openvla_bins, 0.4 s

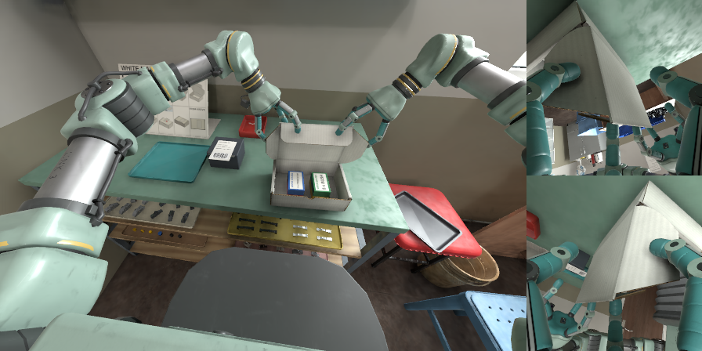R 260 -129 535, -54 55 64, -5 74 -67, 91, tips 0 -53 147, 48 23 146, -47 29 147. L 63 -143 548, 54 62 57, 14 -74 66, 90, tips 0 53 147, 48 -22 146, -45 -29 146. Base. Head 7 46. Camera 490, 0 -69 -72

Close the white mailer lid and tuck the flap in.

118 132 126 117 115 141 159 128 128 128 127 130 128 128 127 129 137 133 126 113 140 118 158 128 128 128 127 125 128 128 129 128 128 128 128 128 128
